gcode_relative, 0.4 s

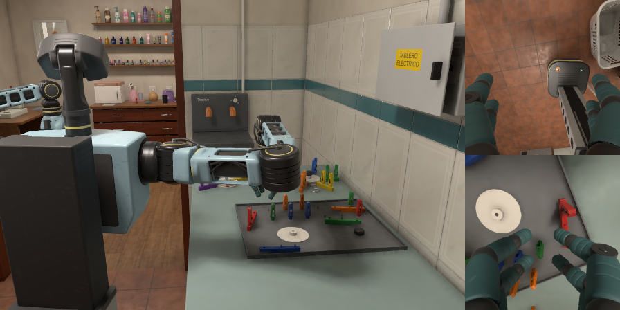R 306 -472 133, 3 1 -100, 29 96 2, 25, tips 18 -20 131, 19 21 131, -19 20 131, -19 -20 131. L 406 283 225, 0 0 -100, 0 -100 0, 112, tips 19 66 131, 19 -66 131, -19 -66 131, -19 66 131. Base. Camera -802 -470 582, 95 9 -28, 10 -100 -1

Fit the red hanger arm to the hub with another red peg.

T1 G91 G1 X-2.0 Y-108.2 Z2.3 A-5.9 B-3.7 C-18.8 S24.7
T2 G91 G1 X0.1 Y-0.3 Z0.1
